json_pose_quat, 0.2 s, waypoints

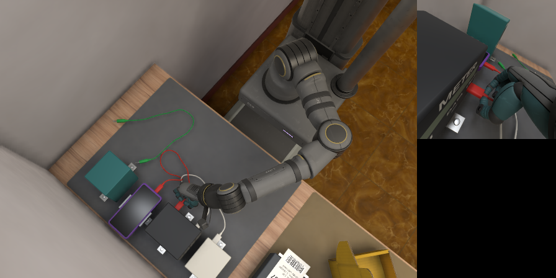R 572 0 38, 35 -2 -94, -5 -100 0, 0, tips 14 29 90, 16 46 92, 6 37 60. Base. Camera 649 143 1158, -24 -18 -96, -64 77 1
{"arm": {"position": [0.572, 0.000, 0.038], "rotation": [0.004, 0.983, -0.024, 0.180], "gripper": 0.000, "thumb": [0.014, 0.029, 0.090], "index": [0.016, 0.046, 0.092], "middle": [0.006, 0.037, 0.060]}, "base": [0.000, 0.000, 0.000]}

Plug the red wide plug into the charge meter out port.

{"arm": {"gripper": 0.011, "thumb": [0.014, 0.021, 0.090], "index": [0.014, 0.058, 0.091], "middle": [0.005, 0.037, 0.062]}}
